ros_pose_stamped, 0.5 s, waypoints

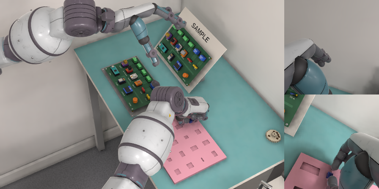R 803 -395 841, 4 2 -100, 85 -52 2, 5, tips 24 40 134, 27 77 135, 9 54 93. L 709 -326 1266, 21 -72 -66, -97 -10 -21, 119, tips 21 14 152, 30 -130 154, 6 -130 154. Base. Camera 35 -747 1988, 51 38 -77, 60 -80 0
right_pose: {position: {x: 0.8026, y: -0.3953, z: 0.8406}, orientation: {x: 0.872, y: 0.489, z: 0.021, w: 0.002}}
right_gripper: {position: 0.0051}
right_thumb: {thumb_x: 0.0240, thumb_y: 0.0401, thumb_z: 0.1336}
right_index: {index_x: 0.0266, index_y: 0.0768, index_z: 0.1353}
right_middle: {middle_x: 0.0088, middle_y: 0.0543, middle_z: 0.0930}
left_pose: {position: {x: 0.7091, y: -0.3258, z: 1.2664}, orientation: {x: 0.647, y: -0.641, z: 0.362, w: 0.198}}
left_gripper: {position: 0.1190}
left_thumb: {thumb_x: 0.0214, thumb_y: 0.0135, thumb_z: 0.1519}
left_index: {index_x: 0.0299, index_y: -0.1296, index_z: 0.1536}
left_middle: {middle_x: 0.0058, middle_y: -0.1301, middle_z: 0.1545}
base: {forward: 0.0000, left: 0.0000, turn_left: 0.000}

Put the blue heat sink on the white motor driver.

right_pose: {position: {x: 0.8036, y: -0.3949, z: 0.8283}, orientation: {x: 0.872, y: 0.489, z: 0.025, w: 0.002}}
right_gripper: {position: 0.0052}
right_thumb: {thumb_x: 0.0241, thumb_y: 0.0402, thumb_z: 0.1337}
right_index: {index_x: 0.0260, index_y: 0.0772, index_z: 0.1361}
right_middle: {middle_x: 0.0088, middle_y: 0.0541, middle_z: 0.0926}
left_pose: {position: {x: 0.7094, y: -0.3258, z: 1.2658}, orientation: {x: 0.647, y: -0.641, z: 0.362, w: 0.198}}
left_thumb: {thumb_x: 0.0213, thumb_y: 0.0135, thumb_z: 0.1519}
left_index: {index_x: 0.0300, index_y: -0.1295, index_z: 0.1536}
base: {forward: 0.0001, left: 0.0000, turn_left: 0.000}
